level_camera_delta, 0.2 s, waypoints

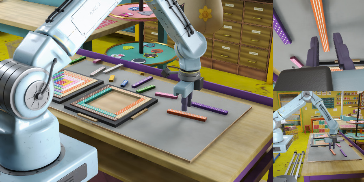R 162 582 1191, 1 100 0, -48 0 -88, 25. Base. Camera 1352, 0 41 91, 100 1 0

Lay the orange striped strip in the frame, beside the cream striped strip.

R500504501500500500500
